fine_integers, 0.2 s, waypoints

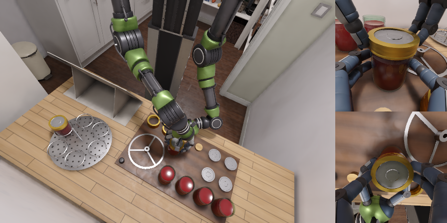R 391 193 108, 0 -1 -100, -1 -100 1, 63, tips 0 -39 145, 12 40 146, -12 42 146. L 379 197 63, 89 -41 -21, -42 -91 0, 64, tips 0 40 145, 12 -41 147, -12 -40 147. Base. Camera 703 122 800, -56 -2 -83, -26 95 15
39137,19342,10790,31364,-171,-52,6320,0,-3949,14469,1151,3997,14631,-1152,4165,14641,37896,19661,6308,22023,-4849,17800,6366,0,4039,14510,1151,-4055,14705,-1152,-4020,14667,0,0,0

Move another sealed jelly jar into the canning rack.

39038,19469,10647,31004,-5022,26,4833,0,-1088,13784,1151,1505,14188,-1151,1571,14237,38047,19584,6306,22593,-3841,18261,4897,0,2771,14409,1151,-2983,14585,-1152,-2957,14546,13,3,0
